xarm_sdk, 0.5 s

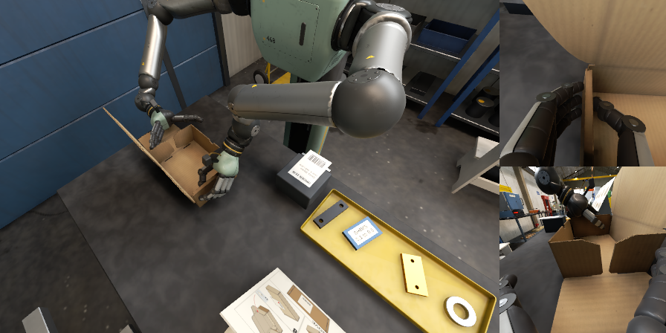R 503 -162 37, 4 99 -12, 100 -4 0, 126, tips 0 -101 125, 23 102 129, 0 101 129, -23 103 128. L 587 91 46, 75 -3 -67, -4 -100 0, 12, tips 0 21 144, 23 -7 149, 0 -9 149, -23 -7 147. Base. Camera 707 421 632, -38 -42 -82, -69 72 -5
right.set_servo_cartesian([502.7, -162.5, 36.9, -178.1, -83.3, 86.1])
right.set_gripper_position(850)
right.move_thumb(0.0, -101.3, 125.3)
right.move_index(23.0, 101.6, 129.0)
right.move_middle(0.0, 101.5, 129.1)
right.move_ring(-23.0, 102.7, 128.4)
left.set_servo_cartesian([587.2, 90.6, 45.9, -179.8, -48.2, -2.4])
left.set_gripper_position(81)
left.move_thumb(0.0, 20.7, 143.8)
left.move_index(23.0, -7.0, 148.7)
left.move_middle(0.0, -9.0, 148.7)
left.move_ring(-23.0, -6.9, 147.0)
base.move(0.0, 0.0, 0.0)

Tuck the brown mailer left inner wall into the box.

right.set_servo_cartesian([502.7, -162.6, 36.8, -178.3, -83.3, 86.2])
right.move_thumb(0.0, -102.0, 124.6)
right.move_index(23.0, 102.4, 128.3)
right.move_middle(0.0, 102.3, 128.4)
right.move_ring(-23.0, 103.3, 128.2)
left.set_servo_cartesian([586.8, 85.8, 47.3, -179.7, -48.2, -2.8])
left.set_gripper_position(75)
left.move_thumb(0.0, 18.7, 143.5)
left.move_index(23.0, -3.5, 146.1)
left.move_middle(0.0, -8.8, 148.7)
left.move_ring(-23.0, -5.2, 147.1)
